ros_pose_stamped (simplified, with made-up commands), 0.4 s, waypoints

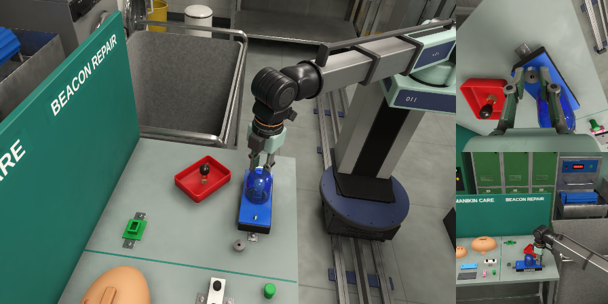R 626 -568 55, 0 0 -100, 54 84 0, 23. Camera 1228 -602 651, -73 -6 -68, -13 99 6
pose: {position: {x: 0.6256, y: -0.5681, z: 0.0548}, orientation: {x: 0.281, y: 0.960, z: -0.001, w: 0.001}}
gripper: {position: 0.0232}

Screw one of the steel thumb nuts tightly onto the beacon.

pose: {position: {x: 0.6262, y: -0.5689, z: 0.0527}, orientation: {x: 0.727, y: 0.686, z: -0.001, w: 0.000}}
gripper: {position: 0.0134}
